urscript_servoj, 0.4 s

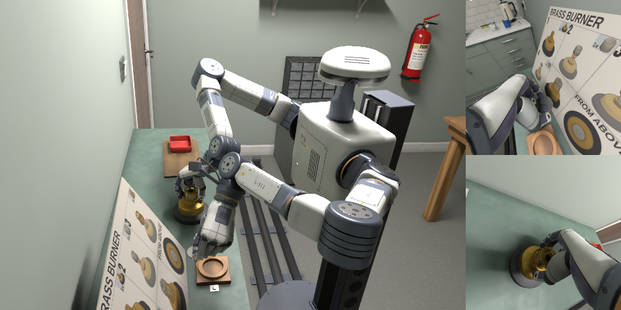R joints 115 22 -115 119 -103 93 -45, 480 -99 70, 0 0 -100, 75 -66 0, 53, tips 15 13 124, 24 81 125, 6 81 125, -10 40 66, -21 40 59. L joints 110 44 -103 121 64 -104 155, 541 218 138, 42 -12 -90, -27 -96 0, 3, tips 18 -33 106, 18 -58 108, 6 -45 63, -10 -43 56, -22 -42 51. Torso joints 615. Base. Camera 687 856 772, -29 -82 -49, -95 31 5
servoj([2.0116, 0.3836, -2.0015, 2.0708, -1.7915, 1.6159, -0.7808]) # right
rq_move(115) # right
set_thumb([0.015, 0.013, 0.124]) # right
set_index([0.024, 0.081, 0.125]) # right
set_middle([0.006, 0.081, 0.125]) # right
set_ring([-0.010, 0.040, 0.066]) # right
set_little([-0.021, 0.040, 0.059]) # right
servoj([1.9173, 0.7669, -1.8028, 2.1121, 1.1089, -1.8208, 2.7058]) # left
rq_move(246) # left
set_thumb([0.018, -0.033, 0.106]) # left
set_index([0.018, -0.058, 0.108]) # left
set_middle([0.006, -0.045, 0.063]) # left
set_ring([-0.010, -0.043, 0.056]) # left
set_little([-0.022, -0.042, 0.051]) # left
set_torso([0.615])
set_base([0.000, 0.000, 0.0000])

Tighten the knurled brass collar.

servoj([2.0501, 0.6791, -2.0689, 2.2444, -2.0844, 1.1062, -1.5767]) # right
rq_move(116) # right
set_index([0.024, 0.080, 0.125]) # right
set_middle([0.007, 0.081, 0.125]) # right
servoj([1.9160, 0.7659, -1.8038, 2.1120, 1.1078, -1.8212, 2.7072]) # left
rq_move(255) # left
set_thumb([0.018, -0.037, 0.105]) # left
set_index([0.019, -0.053, 0.105]) # left
set_ring([-0.010, -0.042, 0.056]) # left
set_little([-0.021, -0.041, 0.052]) # left
